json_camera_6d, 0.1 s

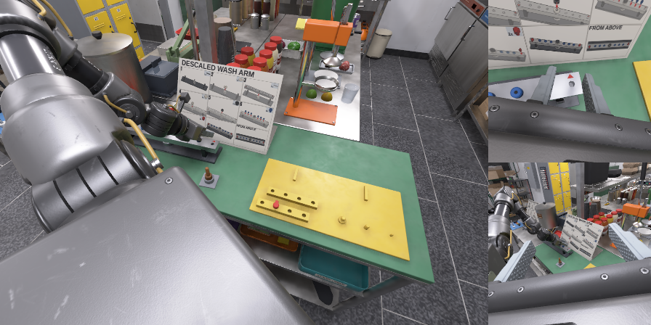R 203 -48 109, -47 -59 65, 86 -46 21, 110. L -137 -112 767, 45 2 89, 79 47 -40, 40. Base. Head 50 49. Camera 632, 0 -66 -75
{"right": {"position": [0.203, -0.048, 0.109], "rotation": [-0.178, -0.664, -0.726, 0.863, -0.461, 0.209], "gripper": 0.110}, "left": {"position": [-0.137, -0.112, 0.767], "rotation": [0.425, -0.884, -0.196, 0.786, 0.467, -0.404], "gripper": 0.040}, "base": [0.000, 0.000, 0.000], "head": [0.870, 0.852]}

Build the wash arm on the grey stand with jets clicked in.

{"right": {"position": [0.203, -0.048, 0.109], "rotation": [-0.178, -0.663, -0.727, 0.863, -0.461, 0.209], "gripper": 0.110}, "left": {"position": [-0.097, -0.094, 0.757], "rotation": [0.531, -0.807, -0.258, 0.633, 0.581, -0.511], "gripper": 0.040}, "base": [0.000, 0.000, 0.000], "head": [0.869, 0.851]}
